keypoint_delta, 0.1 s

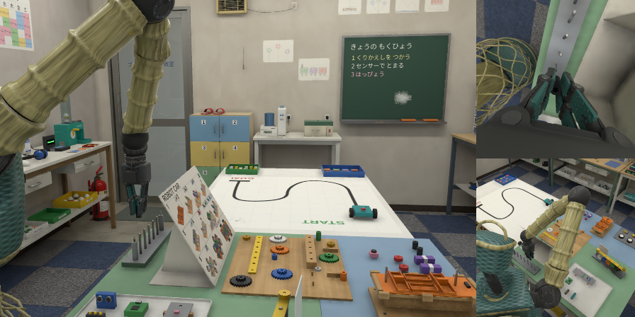R -324 395 1269, 0 100 0, 99 0 -12, 13. Base. Camera 1309, 0 18 98, 100 1 0

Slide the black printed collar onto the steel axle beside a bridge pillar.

R499525500512500499487500502 B500500500
